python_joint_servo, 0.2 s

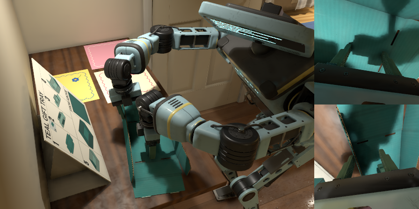R joints 129 13 -87 62 100 -102 -33, 598 -78 70, -19 2 -98, -98 11 19, 61. L joints 132 17 -100 83 98 -83 59, 565 57 15, -1 0 -100, 10 99 0, 76. Torso joints 266. Base. Camera 768 738 823, -24 -72 -65, -95 30 2
right.servo_j([2.255, 0.220, -1.510, 1.084, 1.751, -1.773, -0.573])
right.gripper.move(0.061)
left.servo_j([2.312, 0.299, -1.741, 1.455, 1.705, -1.454, 1.035])
left.gripper.move(0.076)
torso.move(0.266)
base.move(0.000, 0.000, 0.000)

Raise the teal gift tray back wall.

right.servo_j([2.249, 0.252, -1.508, 1.162, 1.743, -1.752, -0.518])
right.gripper.move(0.057)
left.servo_j([2.300, 0.295, -1.752, 1.448, 1.695, -1.446, 1.040])
